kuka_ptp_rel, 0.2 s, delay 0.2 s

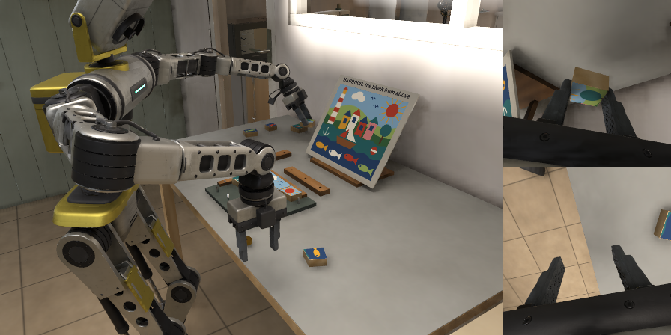R joints 98 59 -115 110 -92 73 -72, 409 -270 84, -1 0 -100, 85 53 -1, 62. L joints 76 66 -89 51 115 -53 134, 551 544 88, 48 -18 -86, 35 94 0, 39. Torso joints 430. Base. Camera 468 -977 601, -8 90 -42, 100 7 -5

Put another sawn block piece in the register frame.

R: PTP_REL {A1 -0.76, A2 -8.09, A3 0.03, A4 -10.40, A5 3.59, A6 -0.29, A7 -22.05}
L: PTP_REL {A1 1.33, A2 -3.02, A3 -1.09, A4 1.34, A5 1.95, A6 -8.12, A7 -14.79}
L: GRIP(38.2)
